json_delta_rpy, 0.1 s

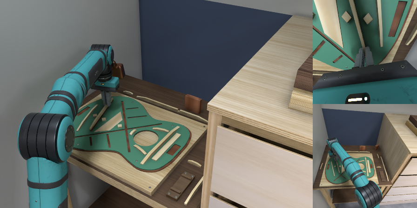R 830 100 24, 0 -1 -100, 5 100 -1, 6. Camera -284 -397 822, 80 20 -56, 23 -97 -2

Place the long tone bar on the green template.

{"arm": {"position": {"x": 0.0, "y": 0.0, "z": -2.1}, "grip": 0.00}}
